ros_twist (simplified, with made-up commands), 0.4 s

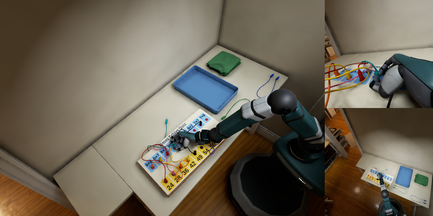R 601 -343 58, 79 8 -61, 17 -98 10, 0, tips 25 35 107, 18 57 108, 7 44 62. Base. Camera 826 133 1098, -22 -57 -79, -89 46 -8

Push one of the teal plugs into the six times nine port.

twist: {linear: {x: -0.001, y: -0.002, z: 0.006}, angular: {x: 0.00, y: 0.00, z: 0.00}}
gripper: {position: 0.000}
thumb: {thumb_x: 0.003, thumb_y: -0.001, thumb_z: 0.001}
index: {index_x: 0.000, index_y: 0.000, index_z: 0.000}
middle: {middle_x: 0.000, middle_y: 0.000, middle_z: 0.000}
cmd_vel: {linear: {x: 0.000, y: 0.000}, angular: {z: 0.000}}
